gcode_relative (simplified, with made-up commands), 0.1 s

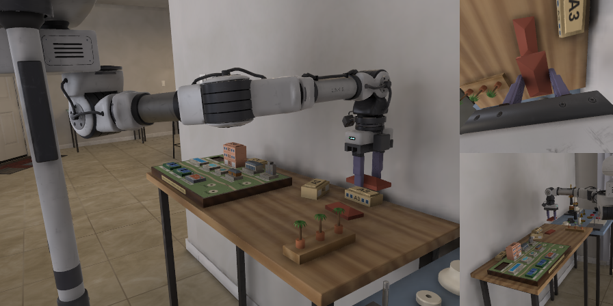R 774 -346 926, 0 -1 -100, 100 -5 0, 49. Base. Camera 96 -851 1178, 49 84 -21, 86 -51 -5

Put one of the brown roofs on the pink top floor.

G91 G1 X-0.2 Y19.5 Z12.2 A0.0 B0.0 C0.0 S40.0
